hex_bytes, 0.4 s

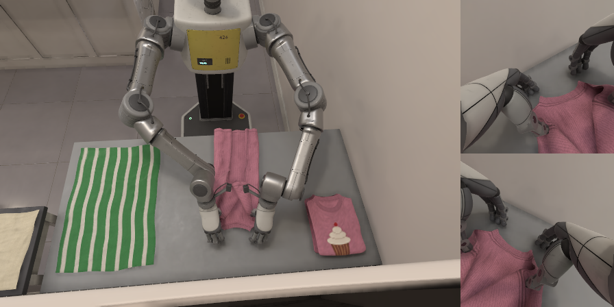R -12 1021 187, 20 98 3, 3 2 -100, 78, tips 11 4 134, 25 98 136, 7 98 135, -12 98 131. L 116 1021 186, -21 98 1, -3 -2 100, 78, tips 11 -4 134, 25 -98 135, 6 -98 135, -11 -99 131. Base. Camera 1844, 3 89 45, 100 -3 0

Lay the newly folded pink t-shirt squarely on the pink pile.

7EE7F182A8008008004B880982B8008017D78008017CA80080C7DB8017F681D82B80080080043480080080080180680080D7F97FF7FF82C800800800800
